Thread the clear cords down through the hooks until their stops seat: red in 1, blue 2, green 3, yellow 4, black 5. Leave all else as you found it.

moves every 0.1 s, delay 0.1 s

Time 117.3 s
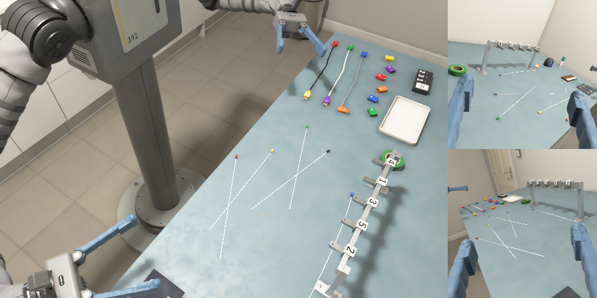C551 R466648312589507546546504411124e358645349 L561638458515507401403482484124e491654576

hold
R501500500
R504498500499500499500
R510494500499501497500e504501498
R518488500498501494500e507501496
R526482501497502492500e510501494
R534475501496503490500e514501492
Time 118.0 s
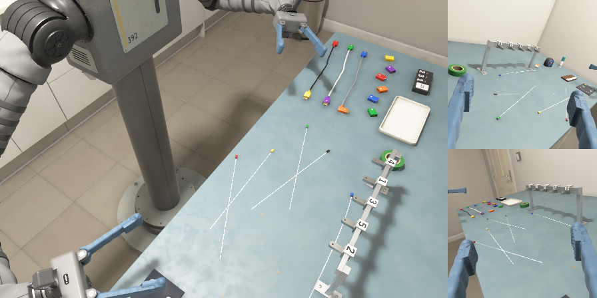C551 R470646312589504545545500411124e359645348 L561638458515507401403481484124e491654576

R540469502495504488500e517502491
R546463503495505485500e520502489
R551456504495505484500e523501487
R555450505496507482500e526499486
R558443507497508482500e529498484
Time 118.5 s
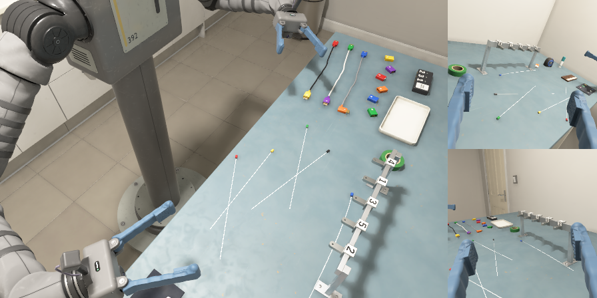C551 R488632313591490541539486409124e367645344 L561638458515507401403482484124e491654576

R560439508499509482500e530496484
R560436510500510483500e533494483
R559435511501511485500e534491482
R558436513502512487500e534488481
R556439514503512490500e534484481
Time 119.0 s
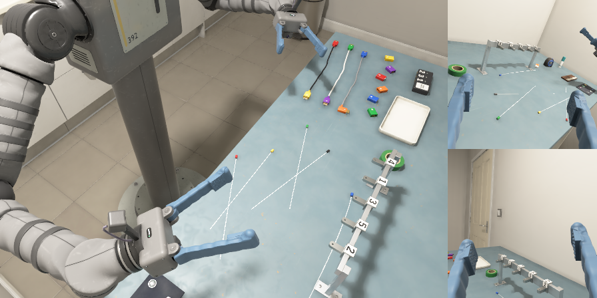C551 R512607317590469530523477406124e380643337 L561638458515507401403482484124e491654576

R554444516505512494500e534480481
R552452518505513498500e534477481
R550460520505513502500e532474482
R547471522504513506500e531471482
R543482523502512510500e529467483
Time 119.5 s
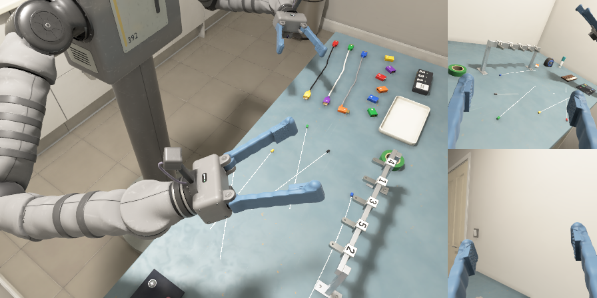C551 R534585324592462513506481402124e394635329 L561638458515507401403481484124e491654576

R539494525501512514500e526464484
R533505525498512518500e524462485
R527515524496512521500e521461487
R519523522494511524500e518459488
R512530520492511526500e515459489
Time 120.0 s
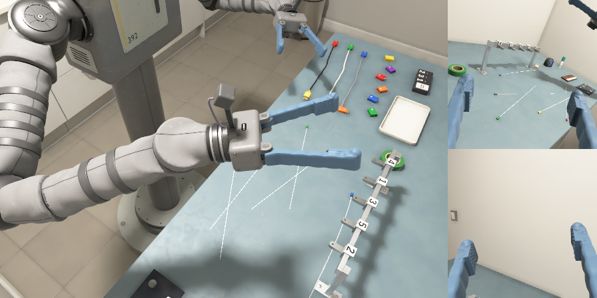C551 R549585333598482496493480402124e405622323 L561638458515507401403481484124e491654576

R504534516490510527500e512459491
R496537513488510527500e510460493
R490538508487509526500e508462494
R485536504487508525500e506465496
R481534500487507524500e504468497
